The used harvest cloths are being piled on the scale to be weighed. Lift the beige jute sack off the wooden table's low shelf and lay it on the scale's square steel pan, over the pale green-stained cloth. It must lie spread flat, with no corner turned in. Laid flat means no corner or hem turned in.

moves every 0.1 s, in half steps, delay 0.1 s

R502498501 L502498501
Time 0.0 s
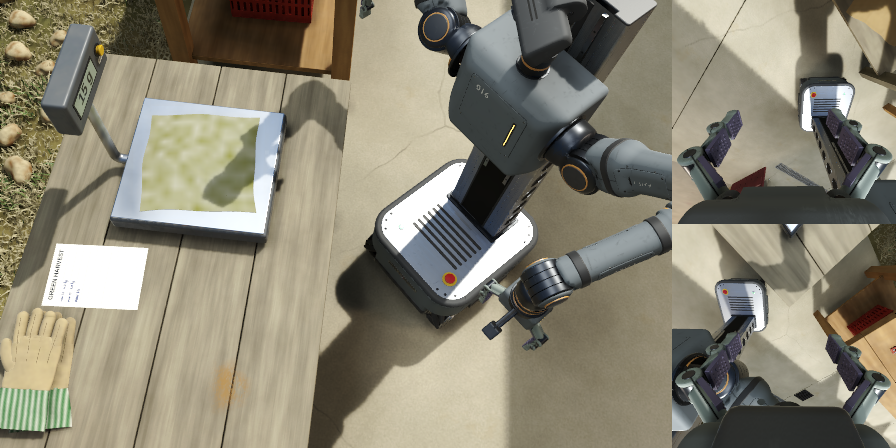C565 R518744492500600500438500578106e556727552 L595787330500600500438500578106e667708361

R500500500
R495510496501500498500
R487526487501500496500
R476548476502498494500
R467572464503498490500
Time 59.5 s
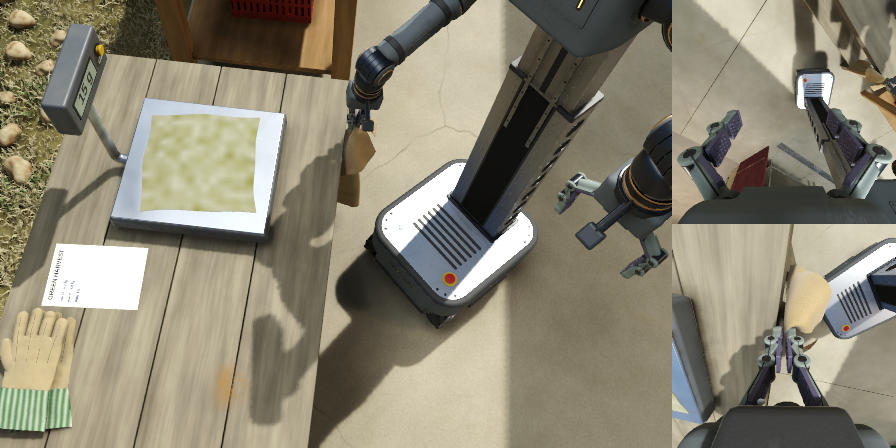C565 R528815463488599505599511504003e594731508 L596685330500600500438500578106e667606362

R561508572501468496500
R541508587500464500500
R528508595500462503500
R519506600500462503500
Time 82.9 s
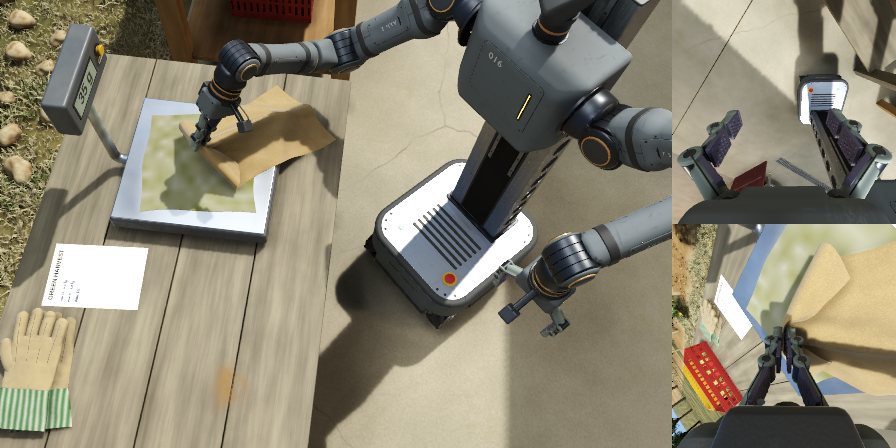C565 R436794432453582467562557554003e519788493 L595762330500600500438500578106e667683361

R434498441494500511500
R438498447494500511500
R445498453495500509500
R458496463495500506500
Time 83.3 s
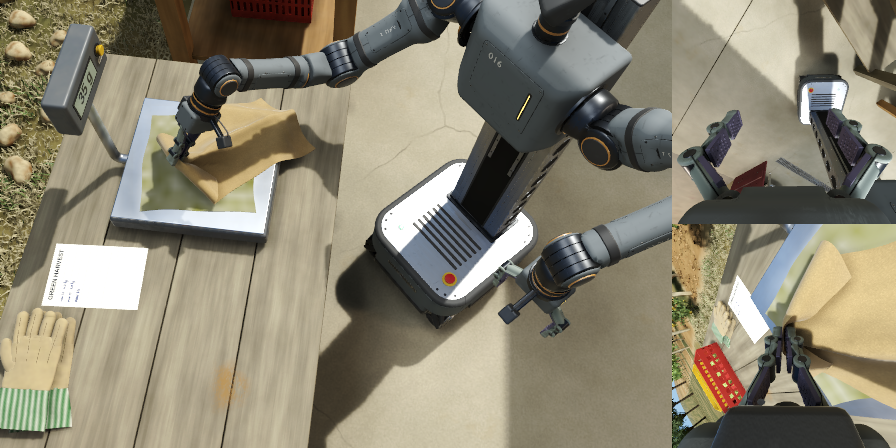C565 R424794423450579465559561552003e516784481 L595762330500600500438500578106e668683361

R471496475498500506500
R485496486496500505500
hold
hold
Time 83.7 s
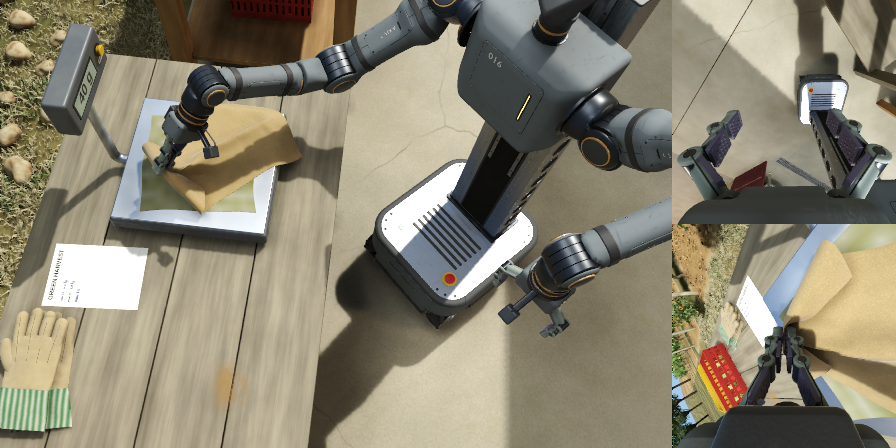C565 R418794417447577463558564551003e514781476 L595762330500600500438500578106e668683361

hold
hold
hold
hold
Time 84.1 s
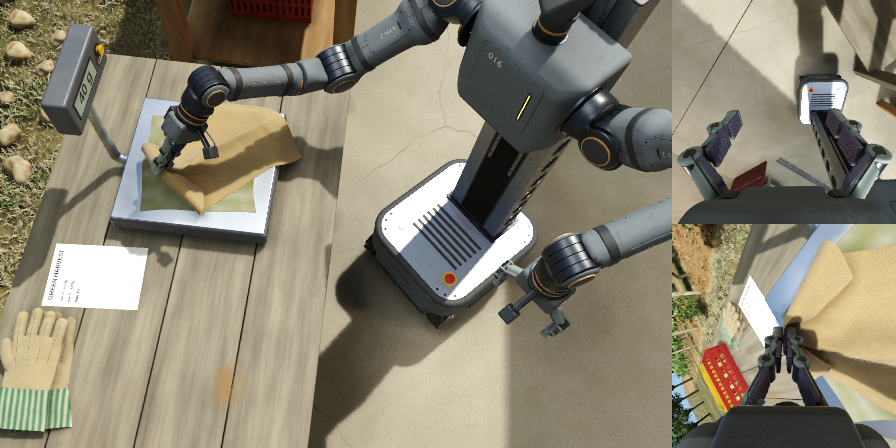C565 R418794417447576463557565550003e514781476 L595762330500600500438500578106e668683361

R502498504
hold
hold
hold
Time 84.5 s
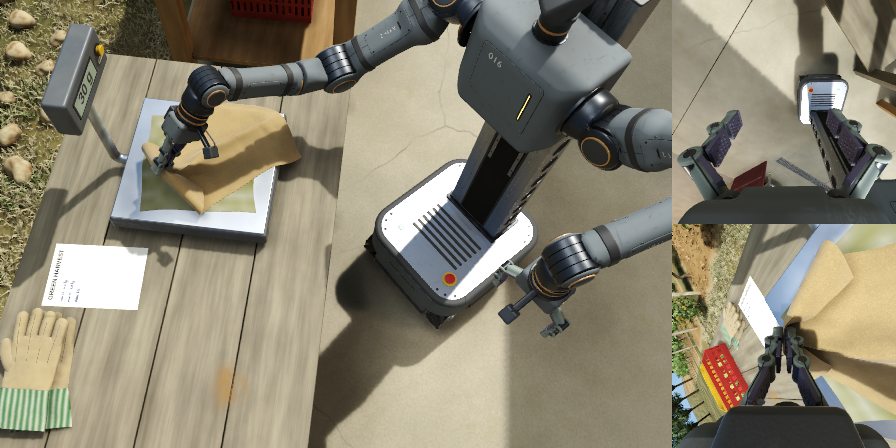C565 R418794417447576463557565550003e514781476 L595762330500600500438500578106e668683361

hold
R497500498
R489506491
R477516480499500502500
R468526473
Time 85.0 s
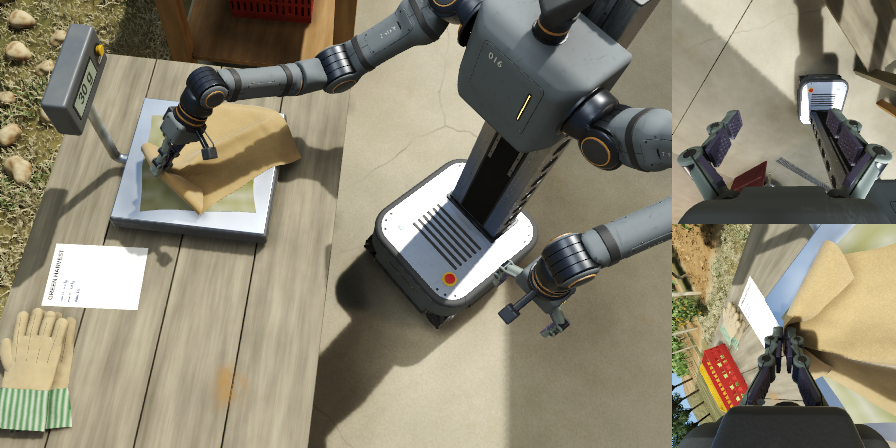C565 R417795417447576463557565550003e514781475 L595762330500600500438500578106e668683361

R463536469496500502500
R462538468495500504500
R465542470496500505500
R468542473496500505500
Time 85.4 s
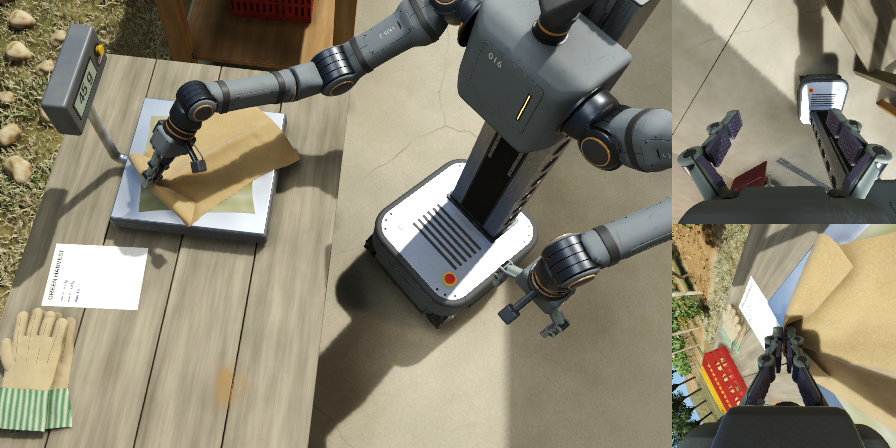C565 R410801412446575461557566549003e513776470 L595762330500600500438500578106e668683361

R474542478498500506500
R479538481
R485530486498500506500
R492520491
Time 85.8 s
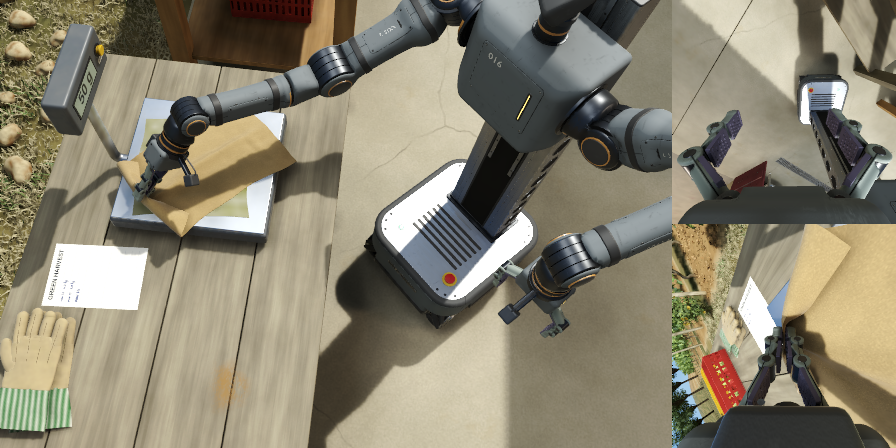C565 R406808408444573461555568549003e511771466 L595762330500600500438500578106e668683361

R497510498 L503498502
hold
R502498501
hold
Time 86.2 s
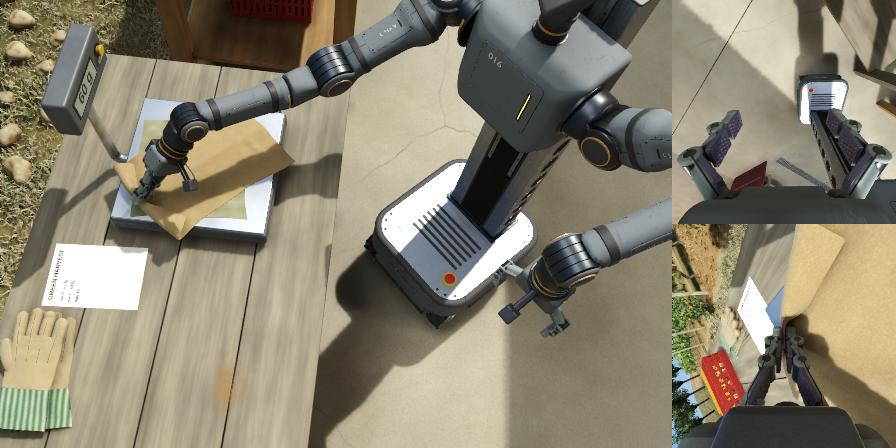C565 R405810407443572460554569548003e511769465 L595762330500600500438500578106e668683361

hold
hold
R503498502500500500531
hold
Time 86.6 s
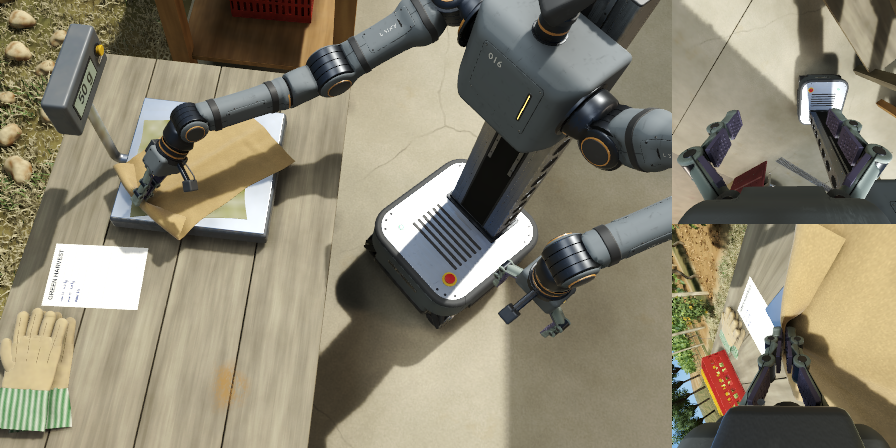C565 R405810406443572460554569548003e511769465 L595762330500600500438500578106e668683361

hold
hold
hold
hold
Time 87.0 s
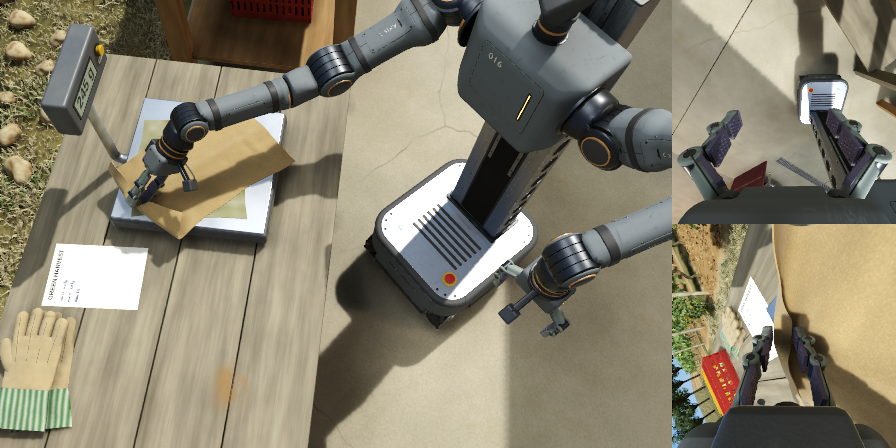C565 R405810406443572460554569548030e511769465 L595762330500600500438500578106e668683361

R503498502
R505490504
R507478508
R511458511
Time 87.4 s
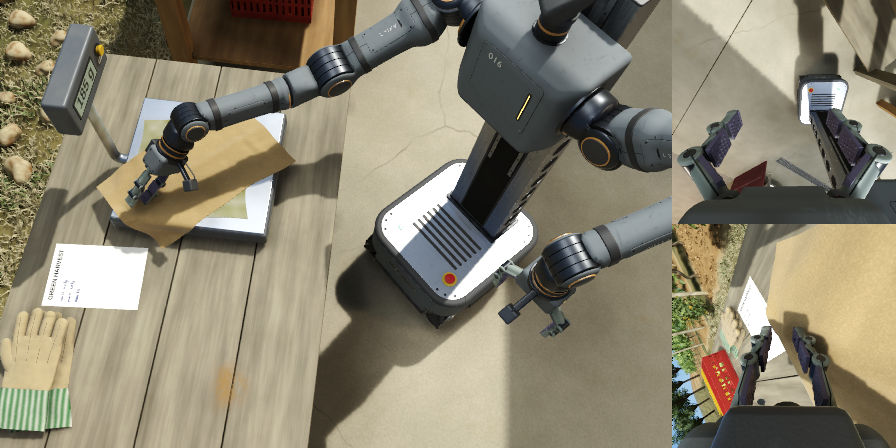C565 R405810407443572460554569548034e511769465 L595762330500600500438500578106e668683361

R519442517
R530430523498500499500
R542426530500500497500
R557426541502500494500
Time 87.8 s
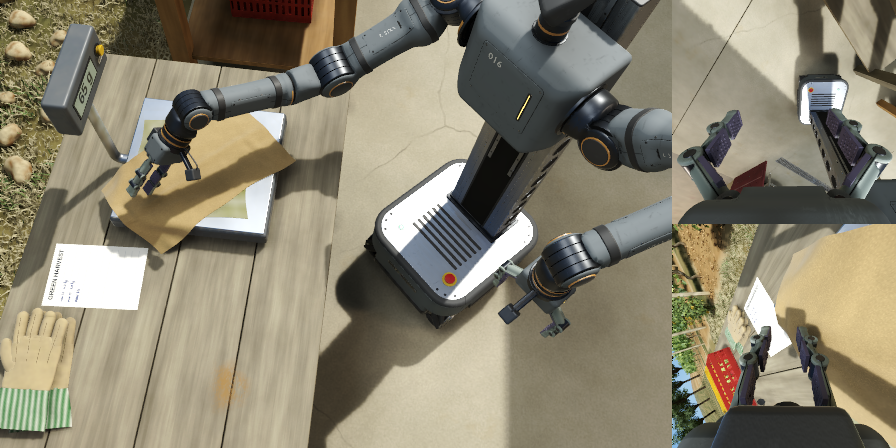C565 R408801409443572460554569548034e512773468 L595762330500600500438500578106e668683361

R569428551505500491500
R582432561505500486500
R590434567507500485500
R596438569506500482500
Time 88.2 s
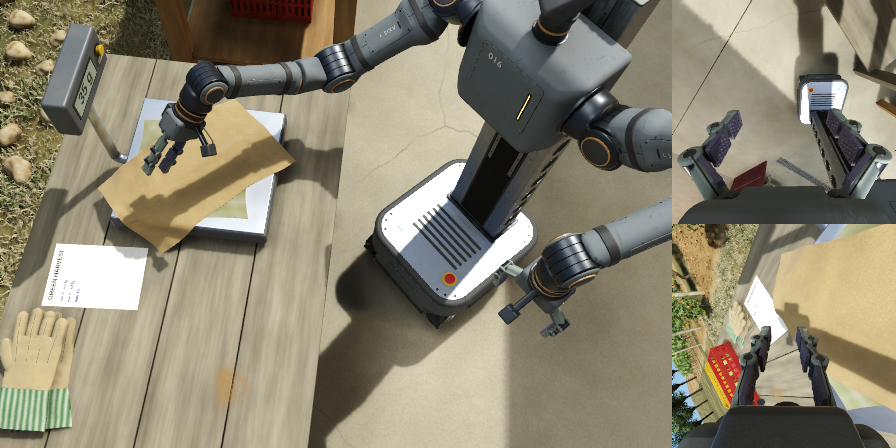C565 R419789417447575462557565549034e514780475 L595762330500600500438500578106e668683361

R597438570506500482500
R597440570506500482500
R595440571508500483500
R588446566508500486500
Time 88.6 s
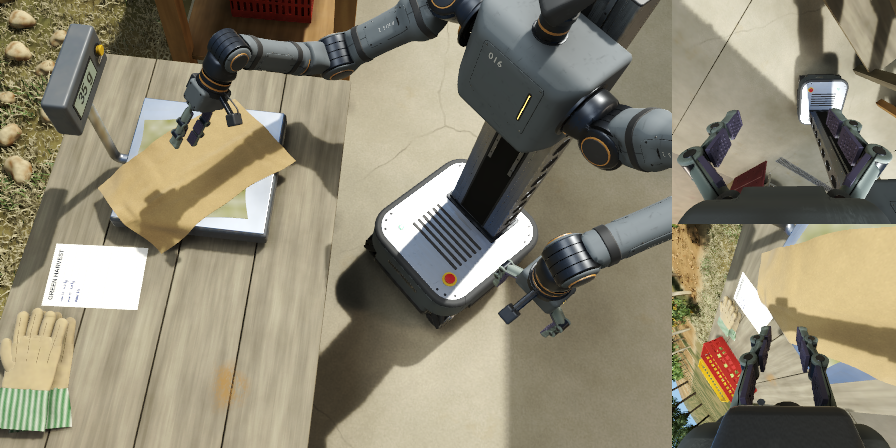C565 R435779429453581464563559551034e514782486 L595762330500600500438500578106e668683361

R579452558509500489500
R561464545507500491500
R541474532506500492500
R522486517
